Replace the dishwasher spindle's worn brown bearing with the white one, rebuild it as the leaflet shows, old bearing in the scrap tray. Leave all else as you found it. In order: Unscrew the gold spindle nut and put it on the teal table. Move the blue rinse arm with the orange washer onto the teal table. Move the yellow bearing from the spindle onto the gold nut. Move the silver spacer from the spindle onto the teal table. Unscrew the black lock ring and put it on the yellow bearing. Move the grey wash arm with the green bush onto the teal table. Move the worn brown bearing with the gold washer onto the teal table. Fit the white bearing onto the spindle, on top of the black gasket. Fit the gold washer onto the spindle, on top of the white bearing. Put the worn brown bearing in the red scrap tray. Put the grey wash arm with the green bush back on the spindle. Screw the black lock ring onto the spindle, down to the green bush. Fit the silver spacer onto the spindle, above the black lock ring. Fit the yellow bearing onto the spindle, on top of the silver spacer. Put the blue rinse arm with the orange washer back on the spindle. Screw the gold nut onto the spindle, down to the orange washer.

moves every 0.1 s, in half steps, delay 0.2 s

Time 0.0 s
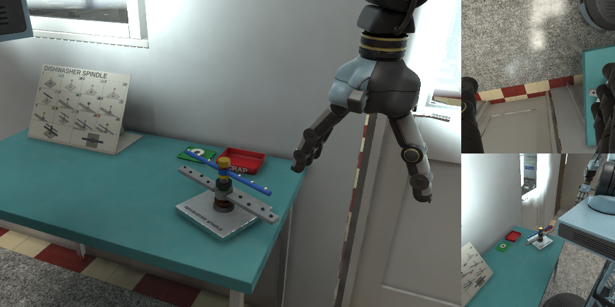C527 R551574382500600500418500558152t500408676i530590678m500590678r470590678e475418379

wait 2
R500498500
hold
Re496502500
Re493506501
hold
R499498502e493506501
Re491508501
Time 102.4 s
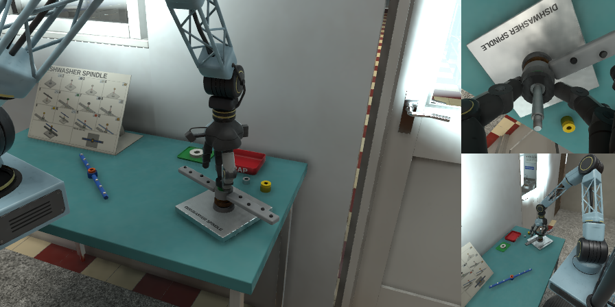C527 R496638484500600500474500596038t500468675i530599675m500529677r470594676e461486411

R502500501500400500500e528536455
R500500500500400500500
R500500500500402500500
R499500502500410500500e526536463
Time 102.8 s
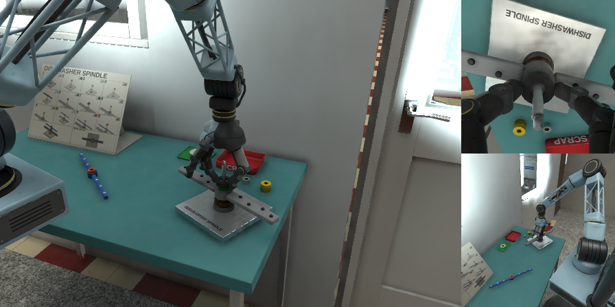C527 R496638484500600500412500547038t500468675i530599675m500529677r470594676e467492402

R499498502500442500500
hold
R499500502
hold
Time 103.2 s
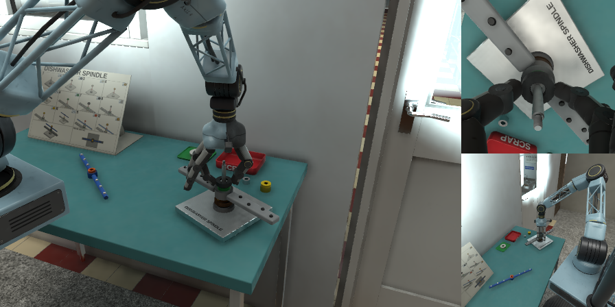C527 R496638484500600500401500489038t500468675i530599675m500529677r470594676e472499395

hold
Rt500513496m500479493
Rt500499500m500499500
Rm500501500
R499500502500508500500t500499500
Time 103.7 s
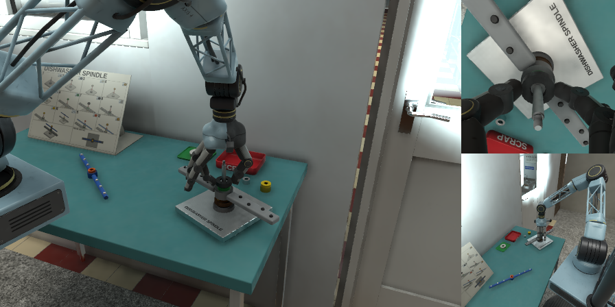C527 R496638484500600500401500488038t500468675i530599675m500530678r470594676e472500395

R500500500500540500500
R500500500500574500500t500499500i500502499m500501500r500502499
R500500500500594500500t500497500m500502500e475464537
R498500499500600500500t500497500
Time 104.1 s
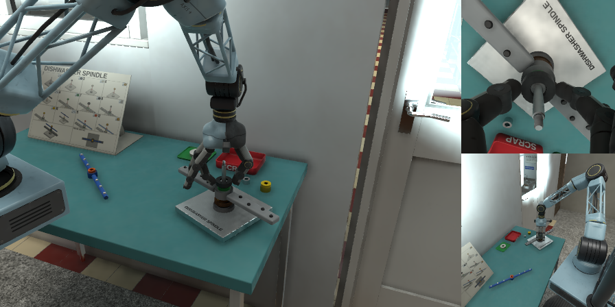C527 R496638484500600500400500506043t500466675i530599675m500532678r470594676e471498396

R498500499500600500500t500497500e472466540
R500498500500600500500t500499500i500510494m500501500r500512494
R500498500500600500500i500515490m500501500r500516491
R500498500500602500500i500519487m500501500r500521488e472470545
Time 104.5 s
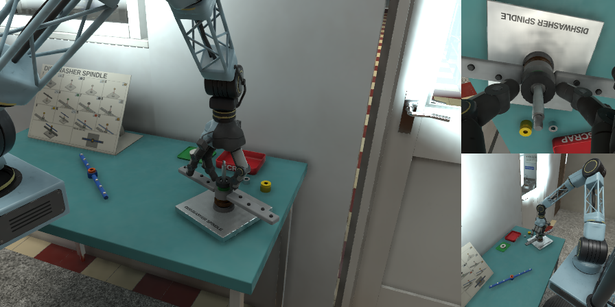C527 R496638484500600500427500569048t500463675i530600674m500534678r470596675e466491404

R498498499500604500500i500515489r500514491
R500500500500606500500i500510492r500511492
R500500500500606500500i500506495r500507494
R499500502500604500500r500506495e475480544
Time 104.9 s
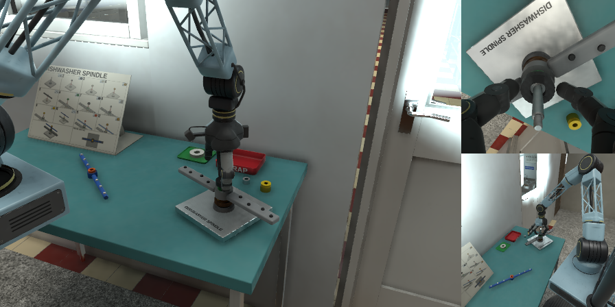C527 R496638484500600500492500600048t500463675i530620661m500535678r470618663e460484413

R500498500499604502500
R501498498499606502500
R500500500500608500500
R498500499498610499500e470486546
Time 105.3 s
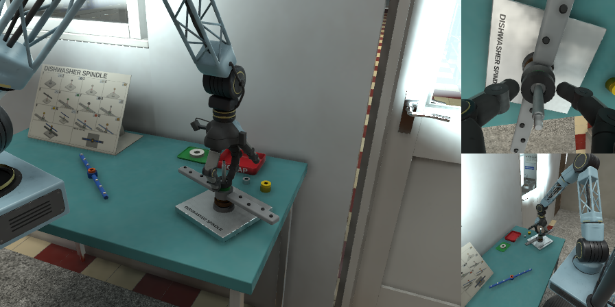C527 R496638484500600500562500578049t500463675i530625657m500535678r470624657e454480423

R500500500498610499500
R500500500500610500500
R499498502500610500500
R498498499498610499500e474492541
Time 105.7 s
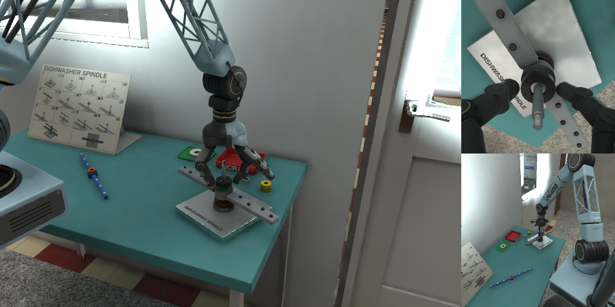C527 R496638484500600500599500511049t500463675i530625657m500535678r470624657e449477432

R500500500498608499500
R500500500500608500500
R500500500501610498500
R500500500498610499500
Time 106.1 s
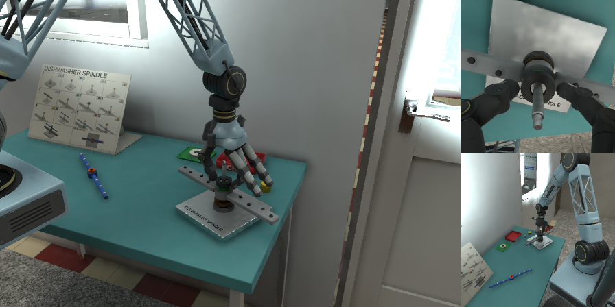C527 R496638484500600500578500438049t500463675i530625657m500535678r470624657e443476441

R500500500498610499500
R502498501498610499500e476500540
R500498500500608500500
R501500498500608500500
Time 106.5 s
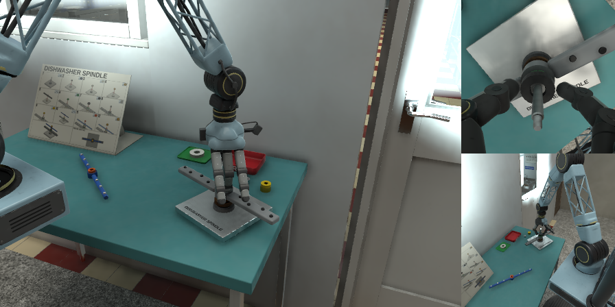C527 R496638484500600500511500401049t500463675i530625657m500535678r470624657e438475450

R500502500498602499500
R499500502498566499500
R500498500498526499500
R502500496500504500500
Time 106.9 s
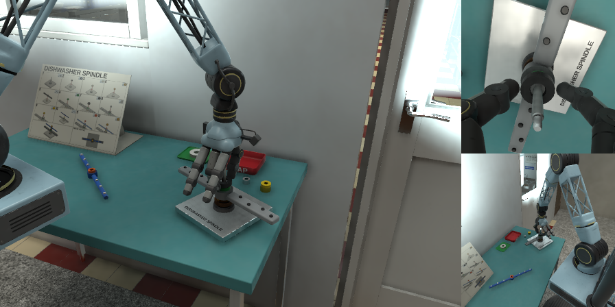C527 R496638484500600500447500415049t500463675i530625657m500535678r470624657e433475458

hold
hold
Rt500502500m500497500
Rt500504500m500495500
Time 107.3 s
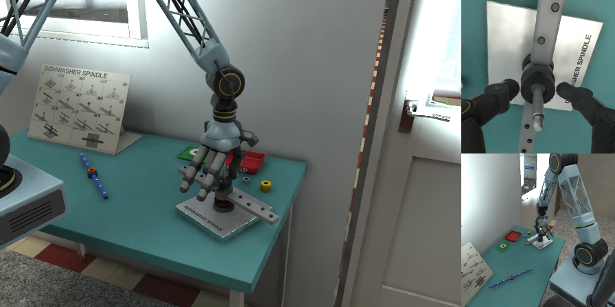C527 R496638484500600500437500422049t500463675i530625657m500535678r470624657e432476460

R500500500500498500500
Rt500504500m500495500
Rm500493498
R500500500500492500500t500513497i500497503m500478493r500496503
R500500500500456500500t500523492i500493506m500464485r500493506
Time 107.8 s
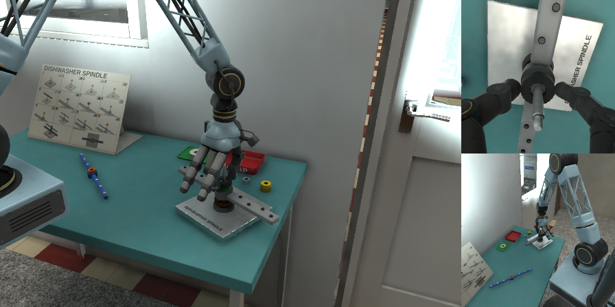C527 R496638484500600500438500421043t500465675i530625657m500532678r470624657e432476460

R500498500500416500500t500526491i500491508m500461483r500493506
R500498500500394500500t500527491i500492506m500461483r500492506e525494456
R499498502500388500500i500492506r500492506
R498498499500388500500i500493505m500461483r500492506
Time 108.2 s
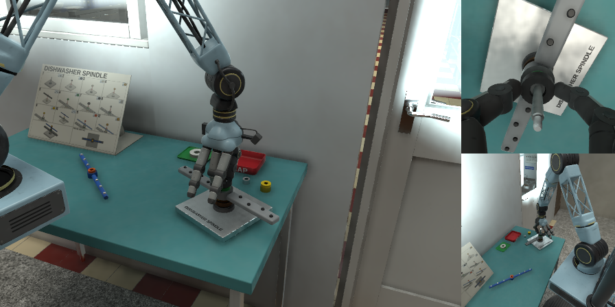C527 R496638484500600500463500407039t500467675i530619662m500529677r470619662e434475457

R498498499502390501500t500526491i500497502r500492505
R498498499502390501500r500492505e528502451
R498498499500390500500i500501499r500493504
R498498499500390500500r500493504
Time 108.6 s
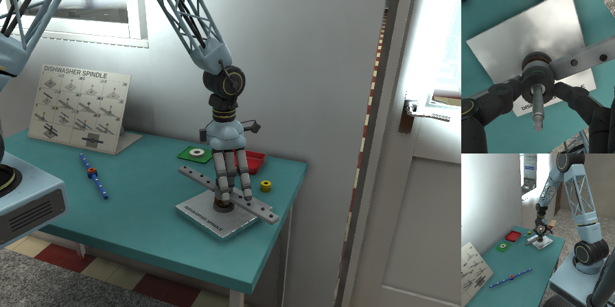C527 R496638484501600499532499405038t500468675i530608670m500529677r470611668e439475448

R498498499499390502500
R499498497501390503500r500495503e530508450
R499498497501390503500
R499498497502390501500e529510447
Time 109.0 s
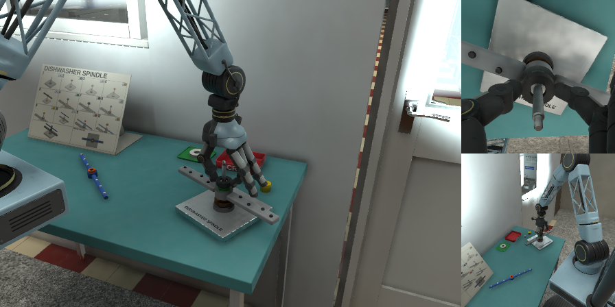C527 R496638484501600500593499464038t500468675i530603673m500529677r470601673e444475440

R499500497500390500500
R501498498500390500500
R501498498499392502500e531518448
R501500498499392502500
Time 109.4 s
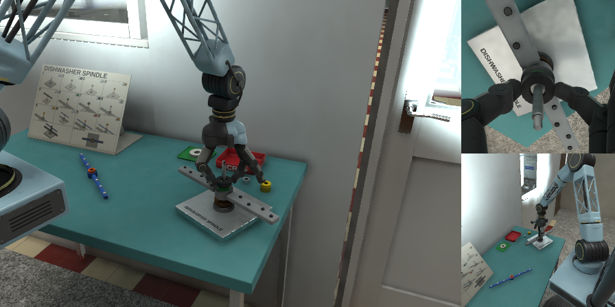C527 R496638484501600500591499540038t500468675i530603674m500529677r470599675e449477430

R501498498500394500500
R501498498500396500500
R501500498499396502500e533526449
R503500499499396502500
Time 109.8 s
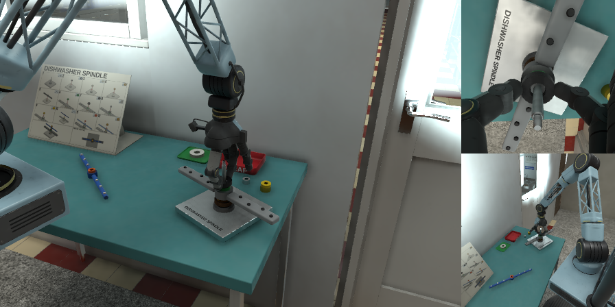C527 R496638484500600500546500589038t500468675i530603674m500529677r470599675e455481421

R503498499500396500500
R500498500500396500500e532530451
R500500500500398500500
R502500501499400502500
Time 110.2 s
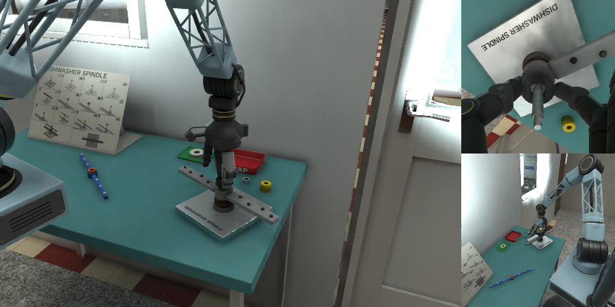C527 R496638484500600500465500594038t500468675i530603674m500529677r470599675e461486411

R502498501500400500500
R502500501500400500500e528538455
R499500502500402500500
R499498502500410500500
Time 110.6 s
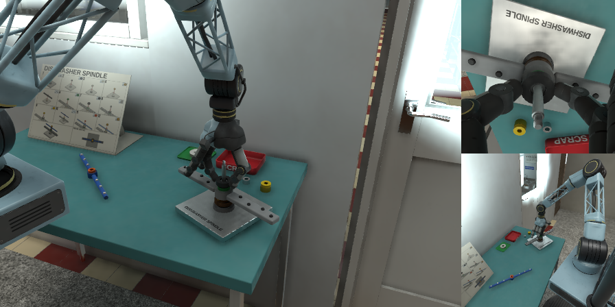C527 R496638484500600500412500547038t500468675i530603674m500529677r470599675e467492402

R499498502500442500500e517524477
hold
hold
hold
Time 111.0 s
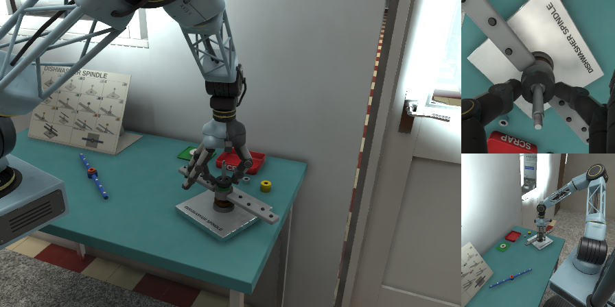C527 R496638484500600500401500490038t500468675i530603674m500529678r470599675e472499394

Rt500513496i500503498m500479493
R499500502t500501500i500501500m500499500
Rt500499500m500501500
R499502502500508500500
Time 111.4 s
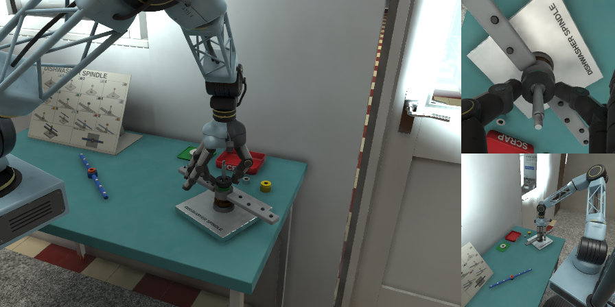C527 R496638484500600500401500489039t500468675i530602674m500530678r470599675e472500394

R499502502500538500500t500499500
R498502499500572500500t500499500m500501500r500502499
R498500499500594500500t500497500i500501499m500503500r500503498e474464537
R498500499500600500500t500497500
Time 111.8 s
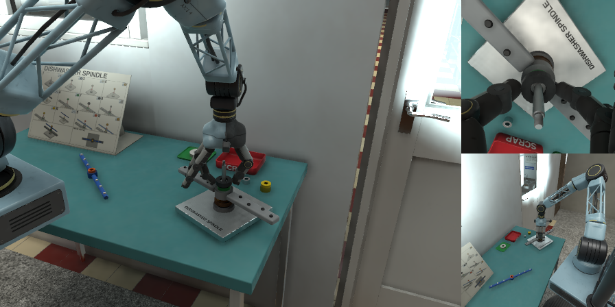C527 R496638484500600500400500499043t500466675i530603673m500532678r470599675e472499396

R500498500500602500500t500497500i500501500m500502500
R500498500500600500500t500499500i500506496r500509495e473466543
R500498500500600500500i500514490r500515490
R501500498500602500500i500516488r500516489
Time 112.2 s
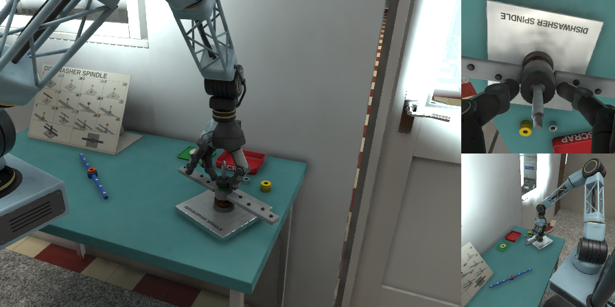C527 R496638484500600500428500569049t500463676i530604672m500535678r470601673e466491404

R500498500500604500500i500513490r500513490e472472545
R500498500500604500500i500509493r500510492
R501500498499606502500i500505495r500507494
R500500500500606500500i500503497
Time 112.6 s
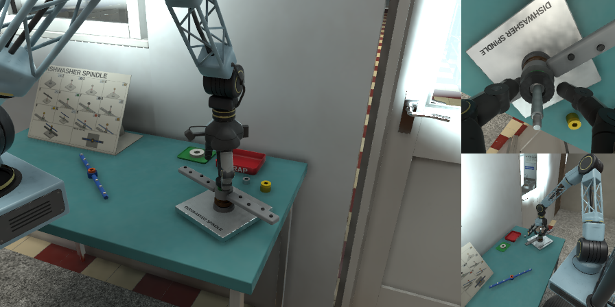C527 R496638484500600500492500600049t500463676i530620661m500535678r470619662e460484413

R497500501498604499500i500501499e472482545
R498498499498606499500i500505496r500501499
R500500500500608500500i500505496
R502498501500610500500
